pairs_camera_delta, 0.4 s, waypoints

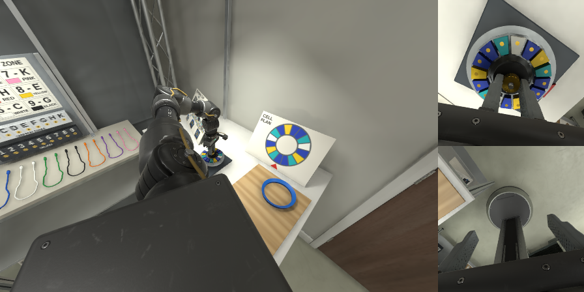R 268 335 205, 0 75 66, 39 61 -69, 110. L -45 35 922, 0 75 66, -48 58 -66, 26. Base. Head 67 41. Camera 719, 0 -75 -66

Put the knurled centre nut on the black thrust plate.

R: position x=+1 y=+0 z=+0 | L: position x=+1 y=+0 z=+0 rotation rx=+0.0 ry=+7.9 rz=+6.9 grip=+15 | base forward=+0 left=+0 turn_left=+0.0
